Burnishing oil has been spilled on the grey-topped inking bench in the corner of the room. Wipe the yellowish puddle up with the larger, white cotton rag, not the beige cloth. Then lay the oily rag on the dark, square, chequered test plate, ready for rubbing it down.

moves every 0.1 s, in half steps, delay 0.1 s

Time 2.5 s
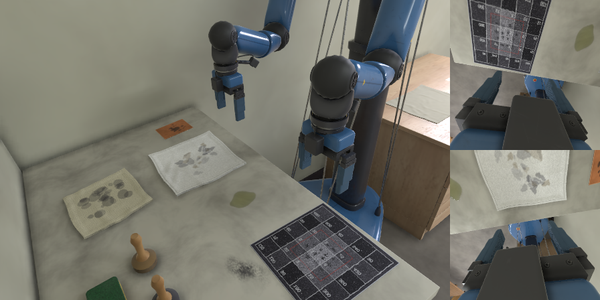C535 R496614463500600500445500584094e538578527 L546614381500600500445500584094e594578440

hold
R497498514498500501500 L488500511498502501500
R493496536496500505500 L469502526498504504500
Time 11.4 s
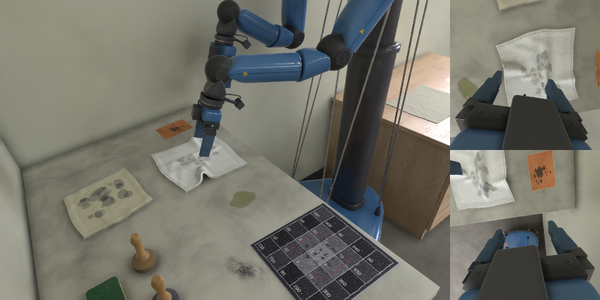C535 R485608509475595482443500582094e559588561 L471627441467594492479501598094e570573461

L460532554501512502500
L474546537501508502500
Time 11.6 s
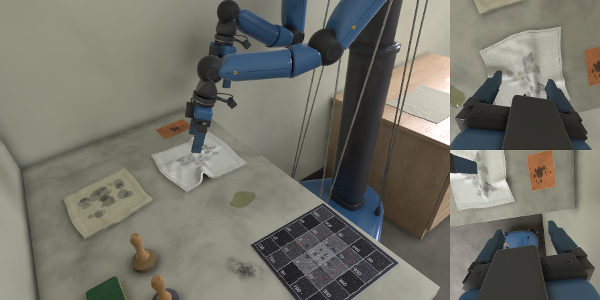C535 R485608509475595482443500582094e559588561 L465629449467594494484501599094e565569463

L488552518
L496550505500502500500
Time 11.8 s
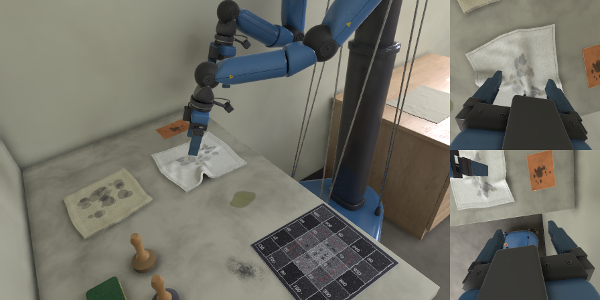C535 R485608509475595482443500582094e559588561 L463635452466594495487500599094e562567464

L502544499
L501534497
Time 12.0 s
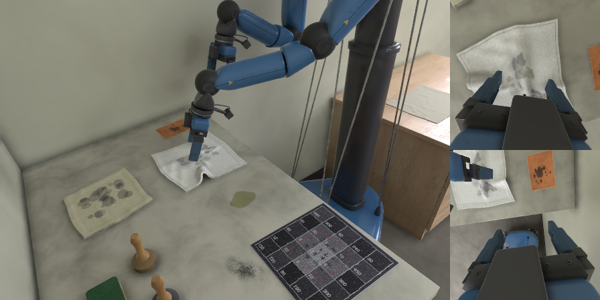C535 R485608509475595482443500582094e559588561 L463639452466594495487500599094e560565465

L502530499
L500522500
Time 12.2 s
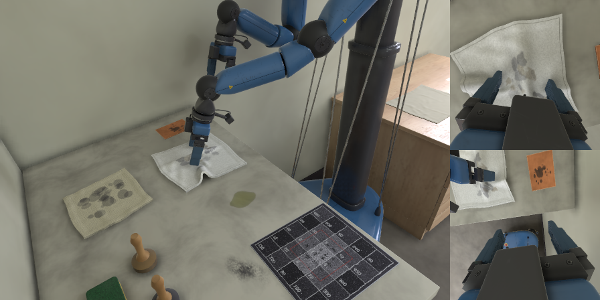C535 R485608509475595482443500582094e559588561 L463644452466594495487500599094e558564464

L500512500
hold
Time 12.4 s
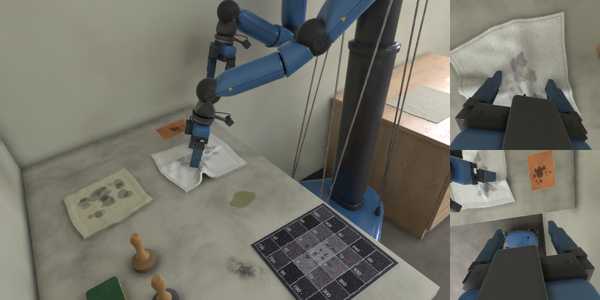C535 R485608509475595482443500582094e559588561 L462645452466594495487500599094e557563464

hold
hold
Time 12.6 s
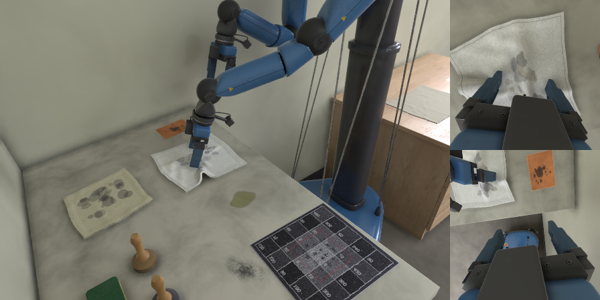C535 R485608509475595482443500582094e559588561 L462645452466594495487500599094e557562464

L503508501500500500490
L506508501500500500490
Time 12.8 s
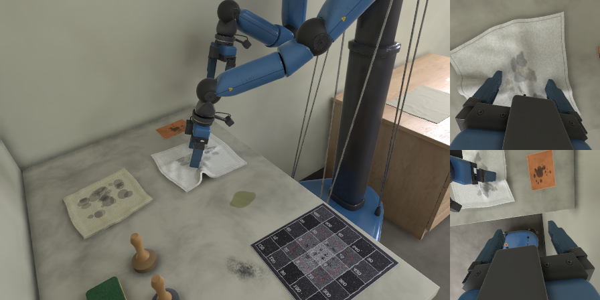C535 R485608509475595482443500582094e559588561 L462645452466594496487500599094e557562464

L506508501500500500490
L507508500
